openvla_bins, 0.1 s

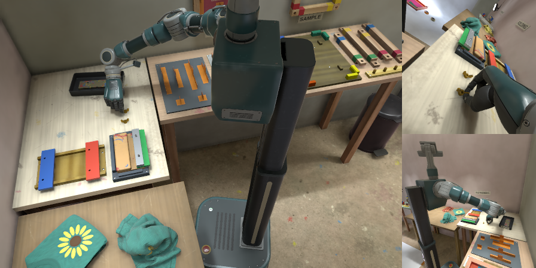R -339 -102 1374, 2 73 68, 10 68 -73, 0, tips 15 38 122, 17 52 123, 7 44 67, -10 40 59, -21 40 54. Base. Camera 1005, -1 -64 -77

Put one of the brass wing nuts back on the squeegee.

128 127 127 128 128 128 0 128 128 128 128 128 128 128 128 128 128 128 128 128 128 128 128 128 128
